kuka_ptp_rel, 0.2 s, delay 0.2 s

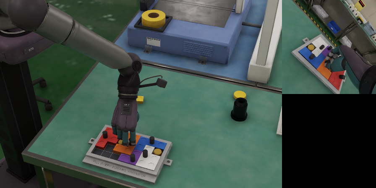R joints 28 71 48 98 76 -69 -45, 564 -29 42, -3 4 -100, 47 -88 -5, 7, tips 15 37 125, 23 60 124, 3 58 121, -10 40 66, -21 39 60. Torso joints 763. Base. Camera 1142 -744 980, -46 62 -63, 81 59 -2

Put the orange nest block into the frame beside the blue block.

GRIP(10.8)
SET_thumb({thumb_x -0.3, thumb_y -15.7, thumb_z 3.8})
SET_index({index_x 0.7, index_y 9.2, index_z 2.1})
SET_middle({middle_x -0.6, middle_y 8.2, middle_z 2.4})
